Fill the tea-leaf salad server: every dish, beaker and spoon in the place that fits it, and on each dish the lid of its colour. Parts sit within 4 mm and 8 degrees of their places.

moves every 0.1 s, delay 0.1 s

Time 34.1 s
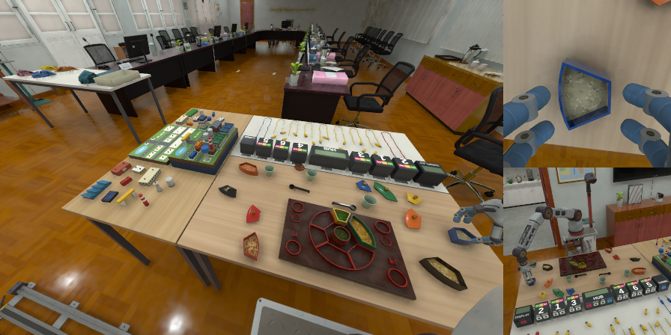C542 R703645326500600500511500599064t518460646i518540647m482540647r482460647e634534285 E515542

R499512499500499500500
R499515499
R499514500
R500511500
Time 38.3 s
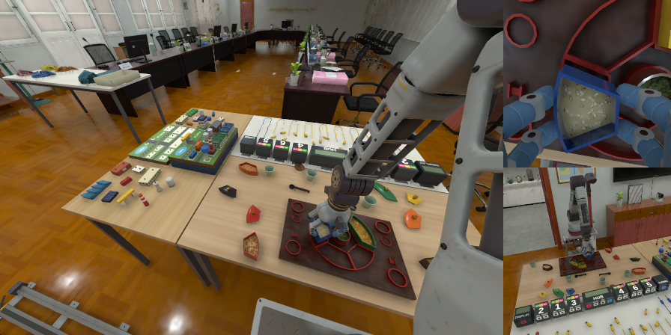C542 R562641325500600500600500495050t518467646i518533646m482533646r482467646e558488298 E515542

R500507500
hold
hold
hold
R500501501
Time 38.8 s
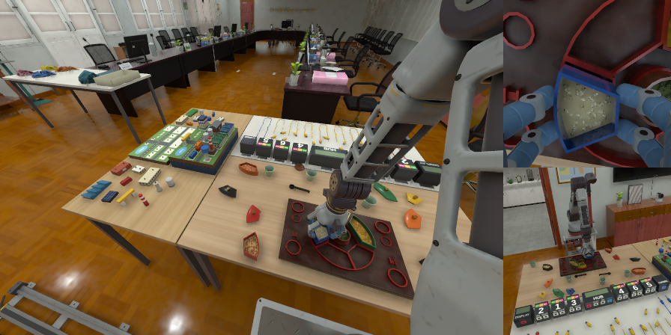C542 R562643325500600500600500495050t518467646i518533646m482533646r482467646e559490300 E515542

R500503501
R500507501
R500509500
R500509500
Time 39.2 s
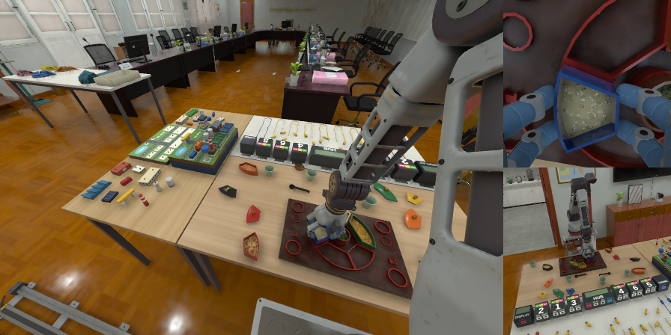C542 R562645326500600500600500495050t518467646i518533646m482533646r482467646e559491302 E515542

R500508500
R500506500
hold
hold
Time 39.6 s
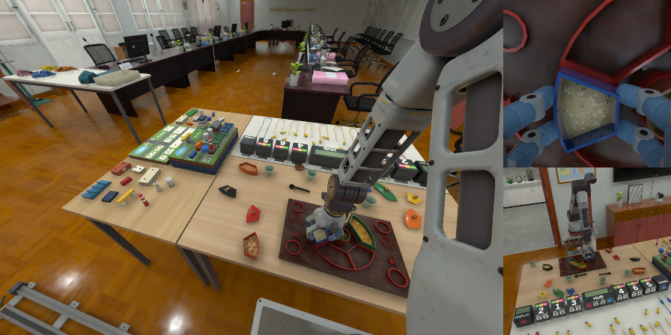C542 R562648325500600500600500495050t518467646i518533646m482533646r482467646e559494305 E515542

Rt500508499i500487498m500487498r500513498
R500501500t500503499i500496499m500496499r500505499
Rt500499500i500501500m500501500r500499500
hold
Rt500499500r500499500
R500500500t500499500i500501500m500501500
R500494500t500497500i500503500m500503500r500497500
R500487500t500493500i500507500m500507500r500493500
R499482501500499500500t500491500i500510500m500510500r500490500
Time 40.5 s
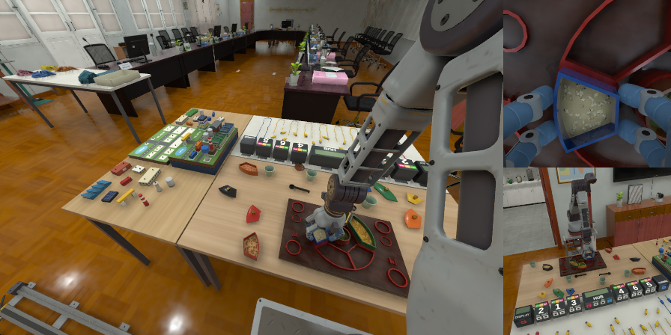C542 R562647325500600500600500495056t518464646i518536646m482536646r482465646e559493304 E515542

R497482504
R491488513500496500500t500496500
R484495524499492500500
R476499538499488500500
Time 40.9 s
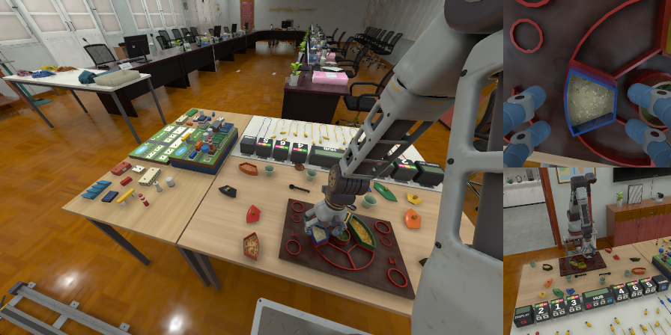C542 R560641328500600501600500498073t518456646i518545646m482545646r482455646e557488299 E515542

R469500547500485500500
R465501552500483500500
R465501553501482500500
R465501553501483500500
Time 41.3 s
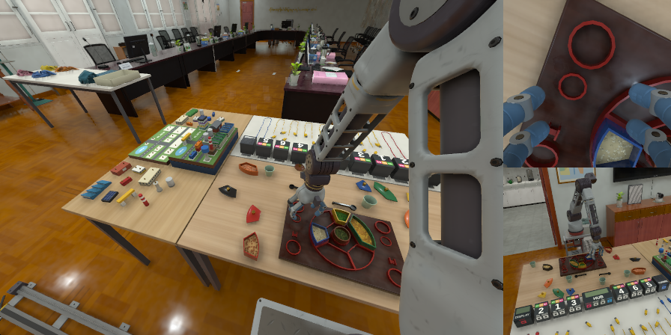C542 R548640347500600499598500519074t518455646i518545646m482545646r482455646e548493305 E515542

R465500553500483500500
R465500553500483501500
R465500553501483501500
R465501553501483500500
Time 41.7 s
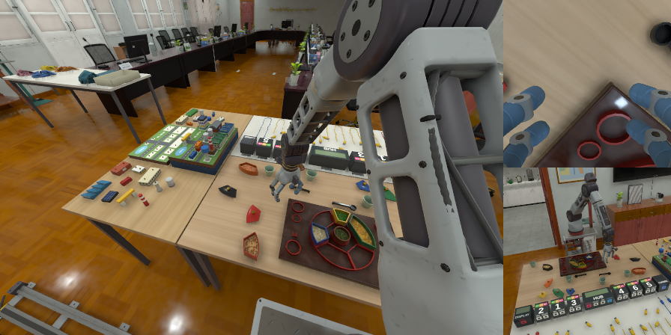C542 R533640370500600499590500544074t518455646i518545646m482545646r482455646e539502314 E515542

R465501553500482500500
R465501553500482501500
R465500553501483501500
R465500553501483500500
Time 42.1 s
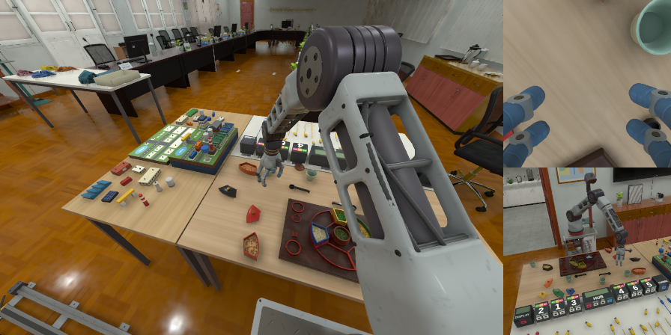C542 R516640396500600499573501569074t518455646i518545646m482545646r482455646e529521325 E515542

R465501552501483500500
R469503548501485501500
R473504542501487501500
R480507532501490500500
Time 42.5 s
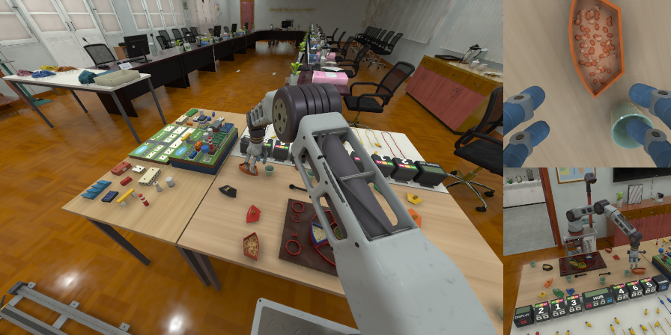C542 R502641417500600499555501584074t518455646i518545646m482545646r482455646e523545334 E515542

R486509522501494500500
R492507512501497500500
R497503505
hold
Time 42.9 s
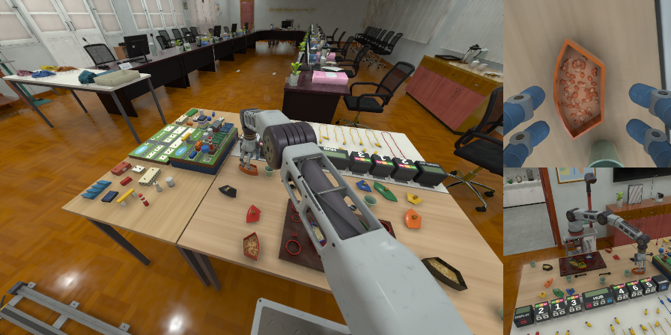C542 R497644424501600499547500588074t518455646i518545646m482545646r482455646e521559336 E515542

hold
R498504497t500501500i500499500m500499500r500501500
R496509493500501501500t500505500i500495500m500495500r500504500
R496512495t500503500r500505500
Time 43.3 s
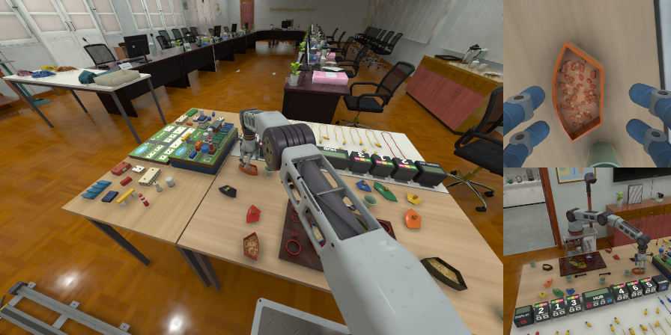C542 R496645424500600500547500588074t518455646i518545646m482545646r482455646e520558336 E515542

R499513498t500507500i500489500m500489500r500511500
R500513500t500501500i500498500m500498500r500502500
R500510500
R500507500
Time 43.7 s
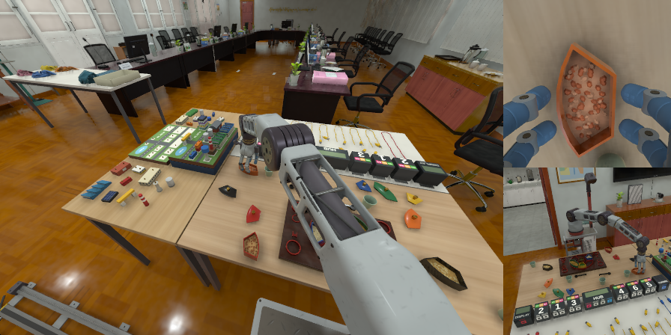C542 R495651423500600500548500588061t518461647i518538646m482538646r482462646e520560336 E515542

R500504500
hold
hold
hold
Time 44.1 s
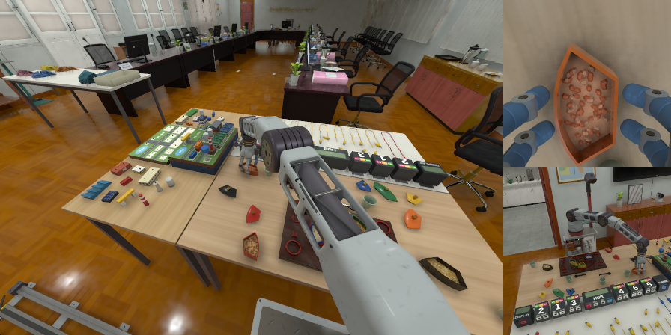C542 R495652423500600500548500588064t518460646i518540646m482540646r482460646e520561336 E515542

R500501500t500503500i500497500m500497500r500504500
R500502499t500507500i500495500m500495500r500507500
Rt500510500r500505500
Rt500505500i500495500m500495500r500505500
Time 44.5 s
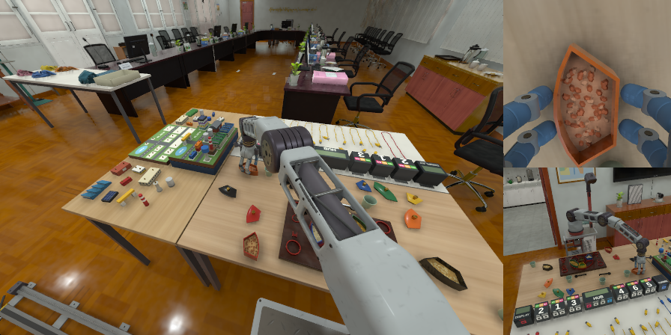C542 R495653423500600500548500588057t518464647i518537646m482537646r482464646e520561336 E515542

Rt500505500i500495500m500495500r500505500
R501499499t500501500i500499500m500499500r500501500
R504494494t500506499i500493499m500493499r500507499
R508487488t500511497i500486497m500486497r500514497
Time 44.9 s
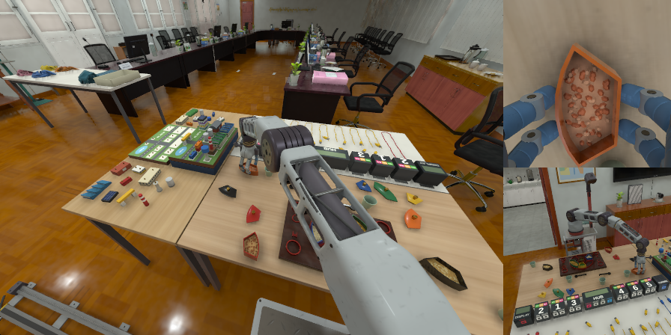C542 R496652422500600500548500588053t518467647i518536646m482535647r482466647e520561336 E515542

R515475478t500513497i500482496m500482496r500517496
R522468468500501500500
R528466458i500483497
R532473451
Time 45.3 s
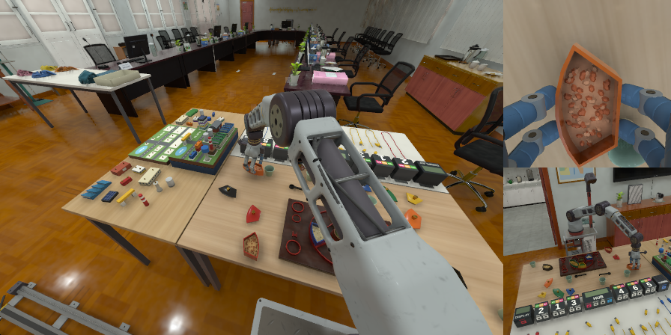C542 R503642411499600501549500587050t518468646i518534646m482534646r482468646e523538332 E515542

R534482447499501499500
R535492447
R535499447499501500500
R536500447499501500500
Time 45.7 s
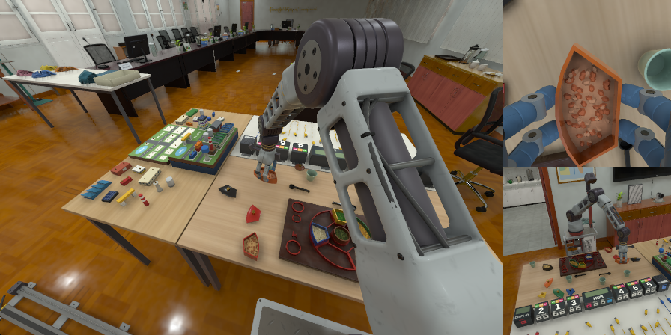C542 R518635389500600501550499587050t518468646i518534646m482534646r482468646e531513320 E515542

R535500447
R534500447499501500500
R534500447
R535499447499501500500
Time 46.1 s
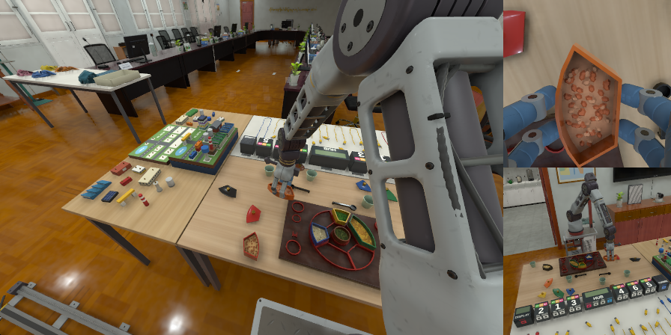C542 R533636366500600501551500586050t518468646i518534646m482534646r482468646e539499311 E515542

R535499448
R535499448499501499500
R535500448
R534499448500501500500
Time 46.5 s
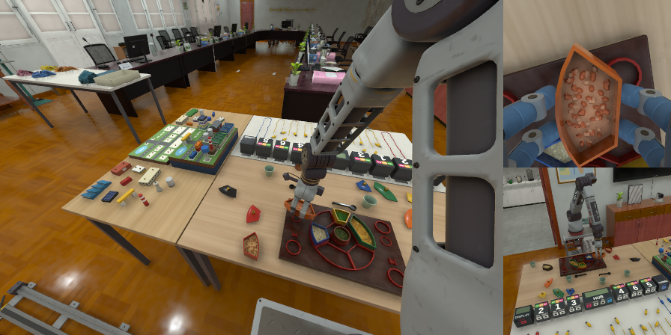C542 R550636340500600500552500585050t518468646i518534646m482534646r482468646e549488299 E515542

R534499448500502500500
R534499448
R533501451
R530501456499501500500
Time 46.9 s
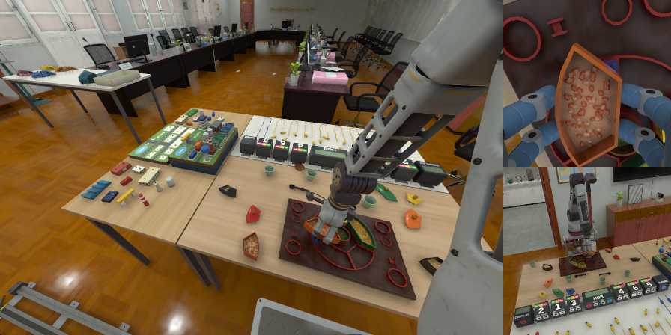C542 R563635321500600501554499584050t518468646i518534646m482534646r482468646e557484292 E515542

R522504467
R514507479
R508507491
R503503497
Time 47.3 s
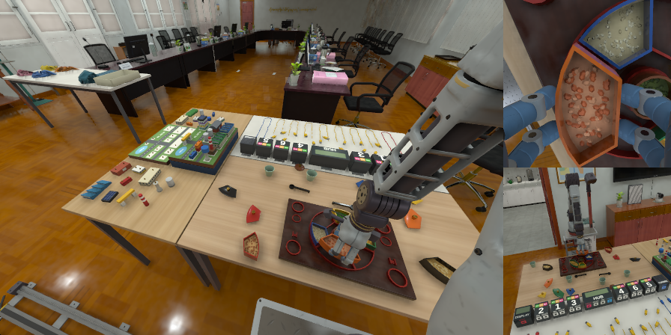C542 R571638308500600500554500584050t518468646i518534646m482534646r482468646e565483289 E515542

hold
hold
hold
hold
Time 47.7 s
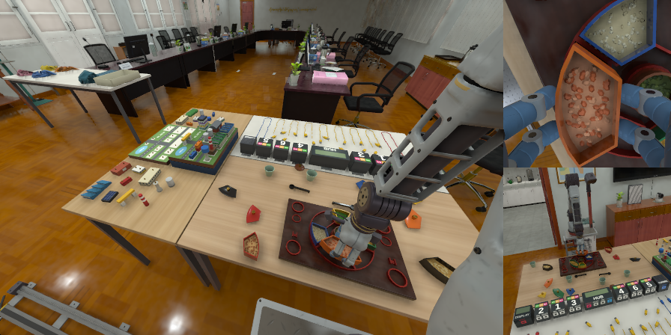C542 R572638308500600500554500584050t518468646i518534646m482534646r482468646e566483289 E515542

hold
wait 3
R500500501e501500504
Re502499507
Re503498508
